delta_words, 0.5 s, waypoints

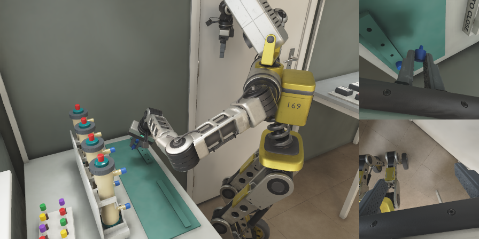R 221 347 1359, 0 100 7, 20 -7 98, 110. L -190 656 968, -45 84 31, -88 -48 1, 16. Base. Camera 1503, 0 48 88, 100 -1 0

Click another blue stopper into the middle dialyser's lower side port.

R right 0 L left 38 up 21 near 82 tipnear 52 cw 30 tipleft 12 close 16 B500500500
